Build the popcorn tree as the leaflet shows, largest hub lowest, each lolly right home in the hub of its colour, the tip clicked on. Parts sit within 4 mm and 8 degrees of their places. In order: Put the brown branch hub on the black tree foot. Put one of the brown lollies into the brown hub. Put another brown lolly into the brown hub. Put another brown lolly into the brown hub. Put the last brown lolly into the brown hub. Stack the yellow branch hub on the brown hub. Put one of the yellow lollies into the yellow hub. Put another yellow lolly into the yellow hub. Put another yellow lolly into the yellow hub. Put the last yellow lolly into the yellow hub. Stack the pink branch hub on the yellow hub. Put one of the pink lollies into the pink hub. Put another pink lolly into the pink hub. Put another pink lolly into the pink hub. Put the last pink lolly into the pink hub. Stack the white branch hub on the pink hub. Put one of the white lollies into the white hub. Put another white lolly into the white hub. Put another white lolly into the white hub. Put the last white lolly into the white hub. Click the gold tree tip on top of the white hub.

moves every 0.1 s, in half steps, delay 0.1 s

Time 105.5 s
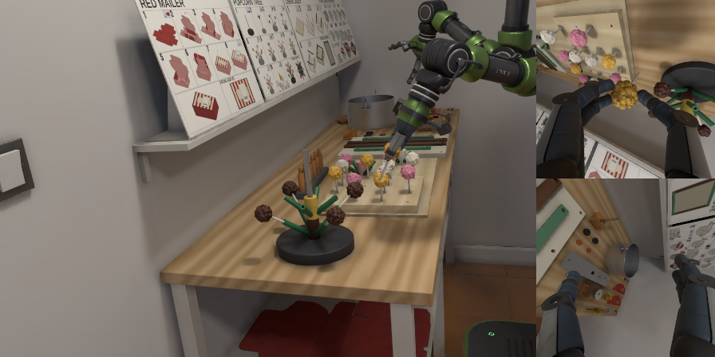C518 R622556741454552572473414544126t500425646i512574647m488574647e683554645 L566582530468576557446534423031t500524644i512476646m488476646e671551548

L446492383521488548500
L447510384521488548500
L451522394519488545500
L455528412516490540500
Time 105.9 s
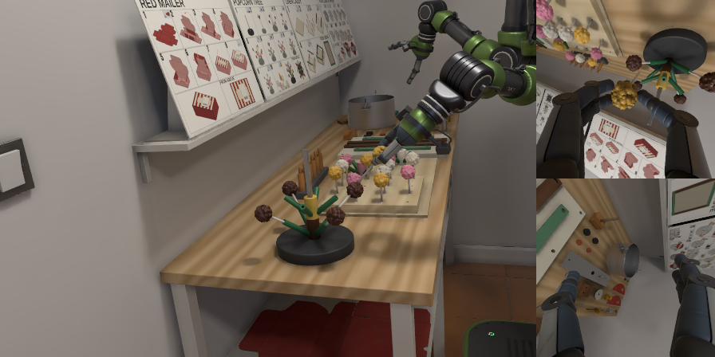C518 R622556741454552572473414544126t500425646i512574647m488574647e683554645 L557580513448559562442529424031t500524644i512476646m488476646e661552549

L458532442511492528500
L459534469
L467526490
L480518499
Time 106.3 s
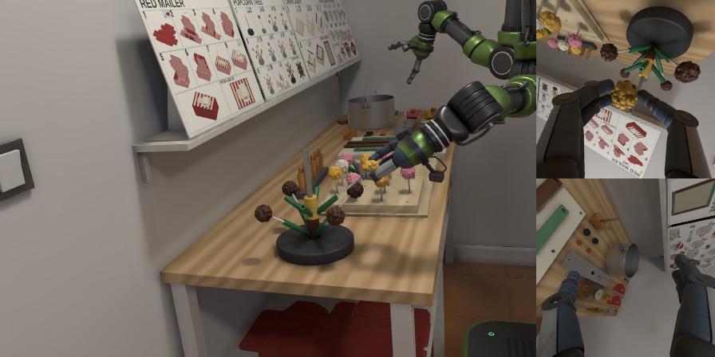C518 R622556741454552572473414544126t500425646i512574647m488574647e683554645 L550585504438546564441526424031t500524644i512476646m488476646e654554545

L491508501
hold
hold
L502500499
hold
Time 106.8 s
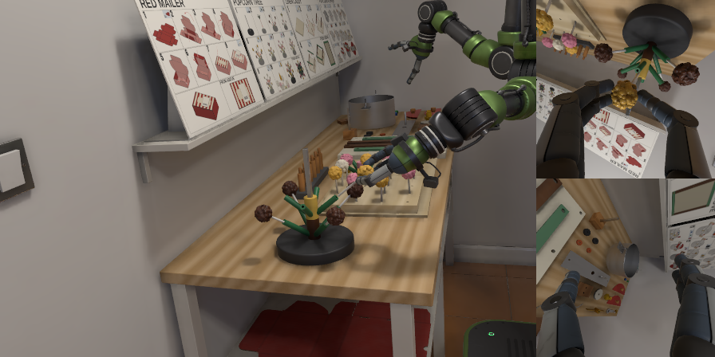C518 R622556741454552572473414544126t500425646i512574647m488574647e683554645 L548587504438546563441525423031t500524644i512476646m488476646e653554544

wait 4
L507500510498496501500
L509500518495492503500
L510500520
hold
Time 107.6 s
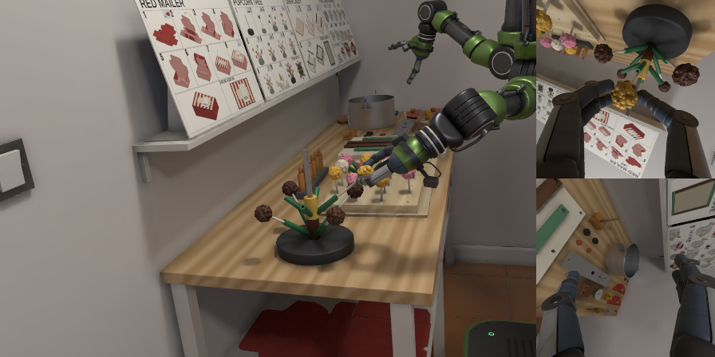C518 R622556741454552572473414544126t500425646i512574647m488574647e683554645 L548587505437546562442524422031t500524644i512476646m488476646e655554545

hold
hold
hold
hold
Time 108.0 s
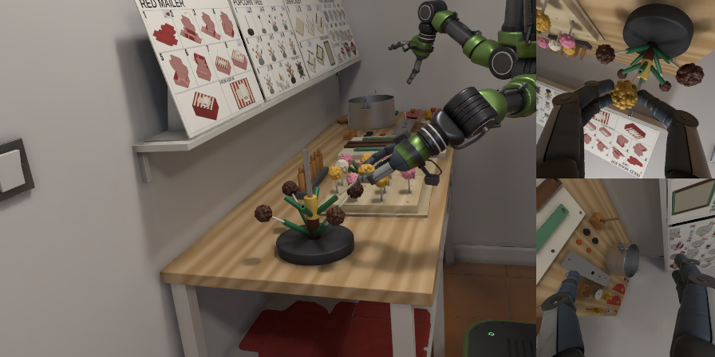C518 R622556741454552572473414544126t500425646i512574647m488574647e683554645 L549587507435547560443523421031t500524644i512476646m488476646e657553547

hold
hold
L500500500
L497502499498498501500
L497504499
